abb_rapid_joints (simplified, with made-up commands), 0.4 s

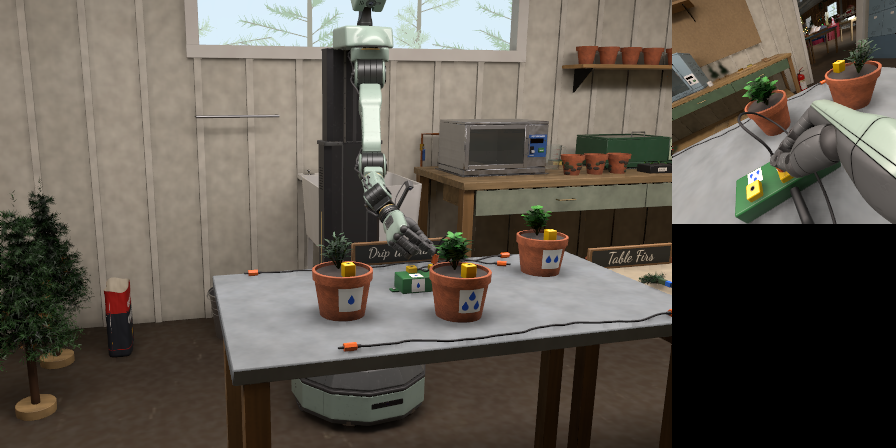R joints 22 32 56 39 -35 21, 843 -157 103, 56 59 -58, 71 -70 -2, 0, tips 26 46 149, 24 59 150, 8 53 83, -13 50 74. Torso joints 685. Base. Camera 2306 -1011 543, -91 36 -21, 36 93 0
MoveAbsJ [21.5,31.6,55.9,39.3,-35.3,21.3], v10, fine, tool0;
g_MoveTo 0.0;
Set_thumb [25.8,46.1,149.4];
Set_index [23.6,59.4,149.6];
Set_middle [7.7,52.8,83.5];
Set_ring [-13.3,49.5,74.4];
Set_torso [685.0];
Set_base [0.0,0.0,0.0];

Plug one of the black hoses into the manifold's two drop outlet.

MoveAbsJ [20.9,32.7,50.6,40.2,-33.1,19.0], v60, fine, tool0;
Set_thumb [20.7,55.8,146.4];
Set_index [24.1,53.2,147.5];
Set_middle [7.7,52.8,83.3];
Set_ring [-13.3,49.3,74.7];
Set_torso [683.7];
